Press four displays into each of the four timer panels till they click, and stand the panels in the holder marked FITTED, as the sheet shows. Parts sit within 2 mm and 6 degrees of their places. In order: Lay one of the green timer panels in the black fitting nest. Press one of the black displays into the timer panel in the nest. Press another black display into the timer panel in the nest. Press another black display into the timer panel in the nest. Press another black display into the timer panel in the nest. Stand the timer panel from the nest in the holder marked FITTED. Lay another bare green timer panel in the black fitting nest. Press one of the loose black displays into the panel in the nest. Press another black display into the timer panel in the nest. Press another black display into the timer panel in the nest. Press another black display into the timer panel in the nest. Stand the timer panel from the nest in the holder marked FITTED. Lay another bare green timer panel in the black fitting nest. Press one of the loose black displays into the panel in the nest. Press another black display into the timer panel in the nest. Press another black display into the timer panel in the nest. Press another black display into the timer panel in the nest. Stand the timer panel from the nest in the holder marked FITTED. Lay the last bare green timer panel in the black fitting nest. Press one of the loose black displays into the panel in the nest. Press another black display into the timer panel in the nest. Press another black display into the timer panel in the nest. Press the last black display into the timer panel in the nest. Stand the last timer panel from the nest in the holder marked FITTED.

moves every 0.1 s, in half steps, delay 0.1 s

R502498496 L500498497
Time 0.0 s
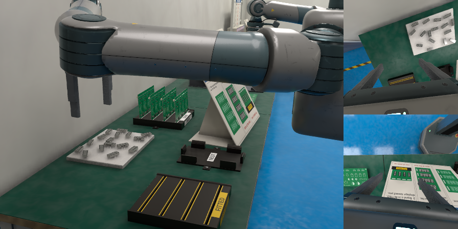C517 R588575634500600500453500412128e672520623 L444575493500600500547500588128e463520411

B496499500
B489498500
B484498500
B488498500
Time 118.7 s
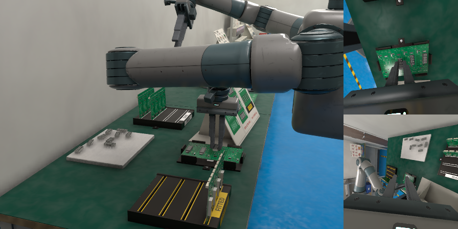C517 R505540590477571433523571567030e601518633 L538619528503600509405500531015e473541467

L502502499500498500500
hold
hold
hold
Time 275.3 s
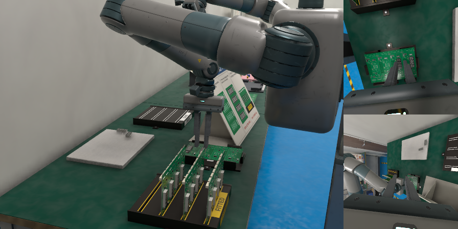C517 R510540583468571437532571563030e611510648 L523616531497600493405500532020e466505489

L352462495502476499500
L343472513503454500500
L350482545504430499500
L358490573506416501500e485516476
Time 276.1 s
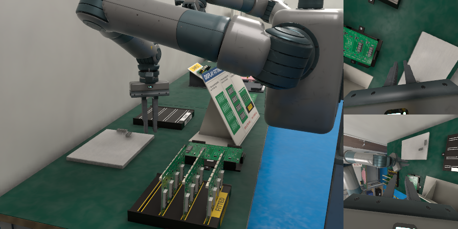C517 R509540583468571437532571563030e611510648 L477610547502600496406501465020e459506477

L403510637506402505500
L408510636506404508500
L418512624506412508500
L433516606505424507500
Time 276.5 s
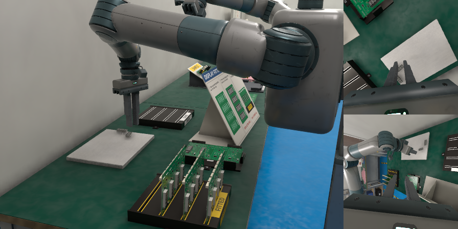C517 R509540583468571437532571563030e611510648 L460612570502600499440500420020e466515493

L451518579505442507500
L468520555503458505500
L482516530502474506500
L492512516502484503500
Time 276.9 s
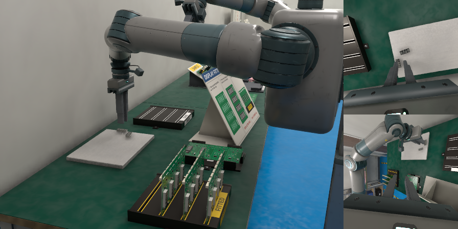C517 R509540583468571437532571563030e611510648 L452615583500600500469500405020e473523503

hold
hold
L502500499
hold
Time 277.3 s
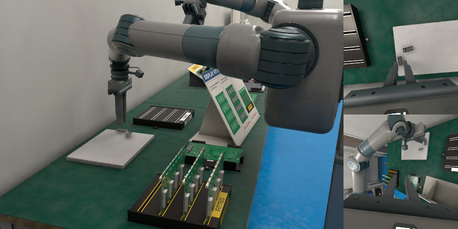C517 R509540583468571437532571563030e611510648 L451616584499600501474500404020e473524504

hold
hold
L502518496498500501504
L503538498
L503544498
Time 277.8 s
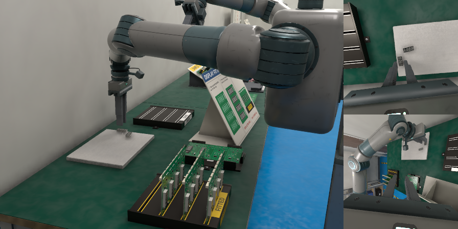C517 R509540583468571437532571563030e611510648 L451620584498600500474500404024e474526505

L503534498
L502518496
L500508497
hold
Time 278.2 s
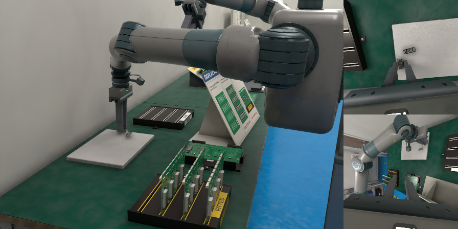C517 R509540583468571437532571563030e611510648 L451624584498600500473499404024e475529506

hold
L503500498
hold
hold
hold
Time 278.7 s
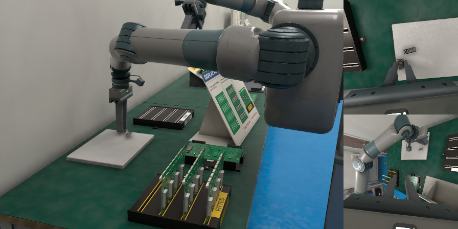C517 R509540583468571437532571563030e611510648 L451624584498600500473500404024e475529506

L500496497500500500476
hold
hold
L502498496
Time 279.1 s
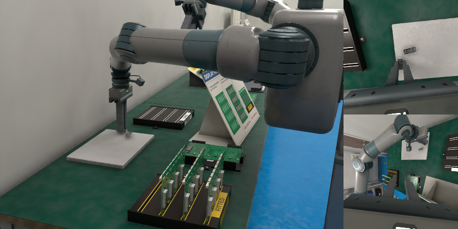C517 R509540583468571437532571563030e611510648 L451624584498600500473499404015e475529506

L502492496
L502480496
L510462490501506502500
L525444477501520502500
L549440458501536502500e469426453
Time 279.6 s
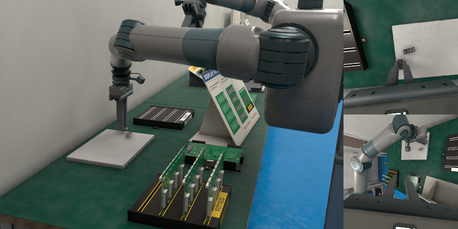C517 R509540583468571437532571563030e611510648 L453619584497600500470500405015e473524504

L574452435501548502500e463418438
L594468419501556502500
L613482403501562502500
L626492394500568500500
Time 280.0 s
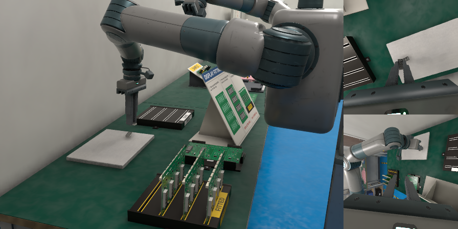C517 R509540582468571437532571563030e611510648 L466613572495600503443500418015e467510493

L636496387500572500500
L640498386500574500500
L643498387502574499500e493458463
L645498390502574499500
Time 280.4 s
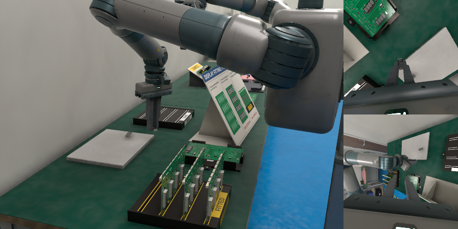C517 R509540583468571437532571563030e611510648 L489613555496600506415499448015e464501483

L649498395502574499500
L652498400503574500500
L656500409503574500500e519488531
L659502420502572499500e529496551
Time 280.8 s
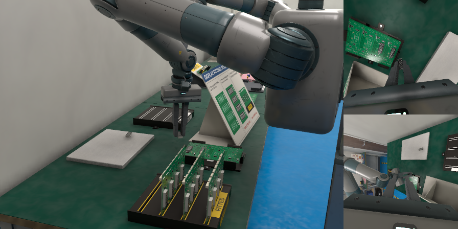C517 R509540583468571437532571563030e611510648 L513613538498600509401499487015e466496484

L646510436502564499500e533510565
L625520448500556497500e532524566
L589530464500542497500e521534554
L557532477500532497500e512536538
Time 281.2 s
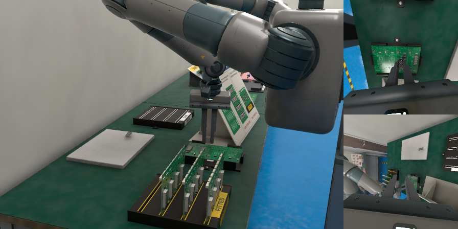C517 R510540583468571437532571563030e611510648 L535615529501600510402499521015e471499494

L530528486502520499500e507530524
L514520492
hold
L503504498502502499500
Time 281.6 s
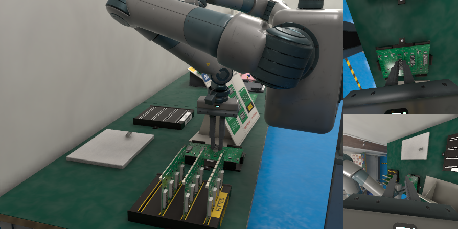C517 R509540583468571437532571563030e611510648 L538619528503599510404500529015e472503498

hold
hold
hold
L499506498
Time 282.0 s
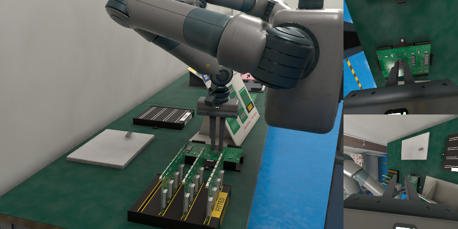C517 R509540583468571437532571563030e611510648 L539620528503599511405500530015e472503497

L499514498
L499514498
L500510497
L504504495
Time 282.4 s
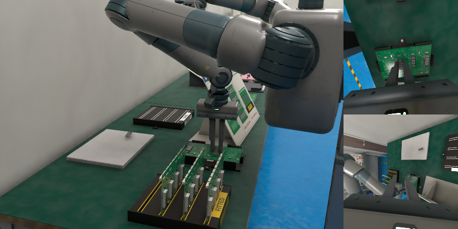C517 R509540583468571437532571563030e611510648 L538621528503599511405500530015e471505498

L507502495
L510502493
L511502492
L507502490
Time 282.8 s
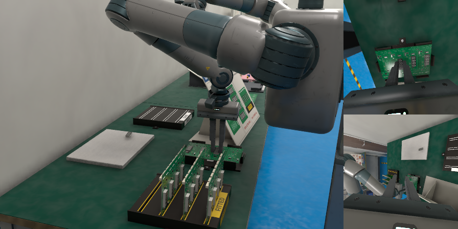C517 R509540583468571437532571563030e611510648 L539622528502599511405499530015e472506498

L502502489
L501502487
L498502487
L499504491496500501500
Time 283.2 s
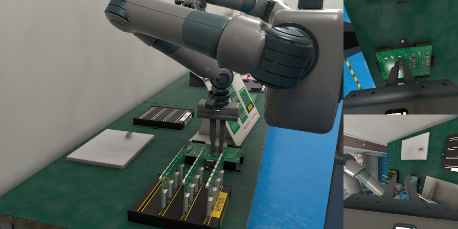C517 R509540583468571437532571563030e611510648 L539622527503599511405500530015e471506497

L501506494492500503500
L500508497486502505500e525484529
L500506497483502504500e529480531
L502504499488502504500
